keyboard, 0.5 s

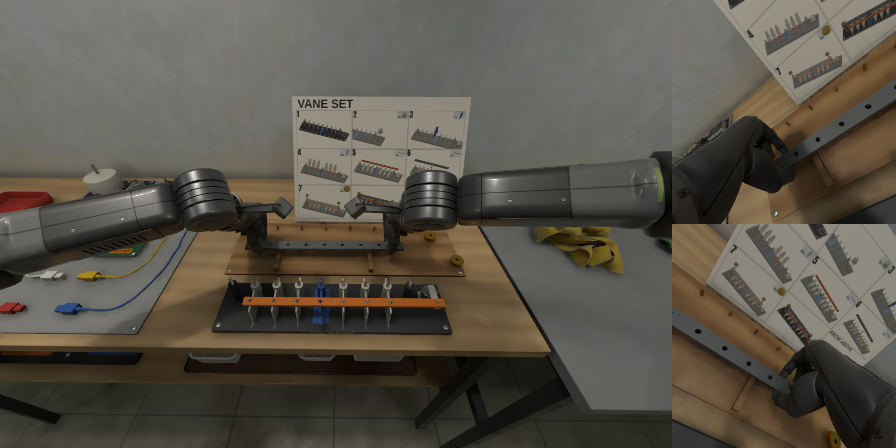R 116 407 387, 0 100 0, 1 0 100, 8, tips 15 30 124, 16 62 125, 6 43 72, -10 40 64, -21 39 58. L -165 410 390, 0 100 0, -1 0 -100, 8, tips 15 -30 124, 16 -62 125, 6 -44 72, -10 -40 63, -21 -39 57. Base. Head 0 32. Camera 1265, 0 67 74, 100 0 0

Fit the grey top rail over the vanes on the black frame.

R> r56 s47 x8 middle 0 0 -4 ring 0 0 -5 little 0 0 -3 L> a1 r56 s46 q1 x8 middle 0 0 -4 ring 0 0 -4 little 0 -1 -4
